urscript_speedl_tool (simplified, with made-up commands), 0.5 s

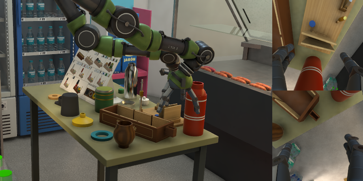R 186 505 1514, 0 100 0, 99 0 13, 126, tips 0 -75 146, 12 74 147, -12 74 147. L 196 550 1781, -1 100 0, 67 1 74, 115, tips 0 66 146, 12 -66 146, -12 -66 146. Base. Camera 666, 1 28 96, 100 -5 0

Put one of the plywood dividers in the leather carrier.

right: speedl(in_tool([0.000, 0.000, 0.000, 0.00, 0.00, 0.00]), a=5)
right: rq_move(0)
right: set_thumb([0.000, 0.000, 0.000])
right: set_index([0.000, 0.000, 0.000])
right: set_middle([0.000, 0.000, 0.000])
left: speedl(in_tool([-0.001, -0.002, 0.001, -0.01, -0.01, 0.07]), a=5)
left: rq_move(23)
left: set_thumb([0.000, 0.000, 0.000])
left: set_index([0.000, 0.000, 0.000])
left: set_middle([0.000, 0.000, 0.000])
set_base([0.000, 0.000, 0.000])
